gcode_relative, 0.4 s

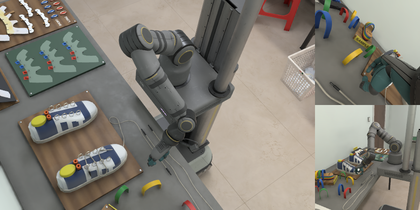R 311 269 875, 1 0 -100, 100 0 1, 5, tips 15 27 90, 15 52 92, 5 37 62. Base. Camera 720 670 2103, -37 -41 -83, -82 56 9

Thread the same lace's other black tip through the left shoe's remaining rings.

G91 G1 X-23.1 Y12.6 Z-32.9 A0.0 B0.0 C0.0 S5.5
